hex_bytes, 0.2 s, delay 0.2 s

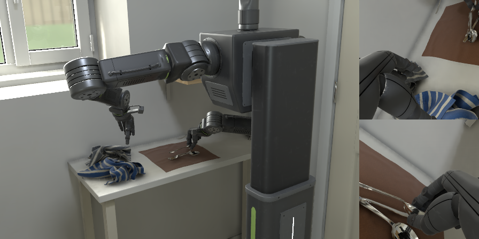R 29 582 1548, -23 95 20, -42 -28 86, 0, tips 13 31 104, 19 43 105, 6 44 104, -9 36 47, -18 35 43. L -201 469 1359, 0 100 0, -5 0 -100, 81, tips 13 10 103, 18 -89 104, 3 -90 105, -11 -90 102, -24 -88 86. Base. Camera 1420, -1 29 96, 100 3 0

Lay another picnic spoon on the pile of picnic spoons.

8037FC80E800800800FFF800800800800800800800800800800800800800800800800800800800800800000800800800800800800800800800800800800800800800800800800
